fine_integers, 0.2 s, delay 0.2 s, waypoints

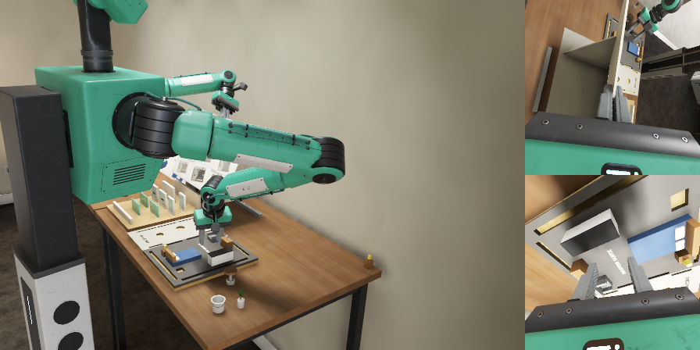R 346 -68 85, 12 29 -95, -92 39 0, 46. L 661 259 370, -47 -52 -71, -86 11 50, 3. Base. Camera -410 -1091 757, 65 68 -33, 73 -68 3
34611,-6845,8463,-15799,23836,2601,4576,66140,25896,36956,17033,-16339,252,273,0,0,0

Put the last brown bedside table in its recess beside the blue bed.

41926,-14037,8454,-13175,24903,2407,4576,66162,25891,37013,16956,-16426,153,0,59,-28,-1
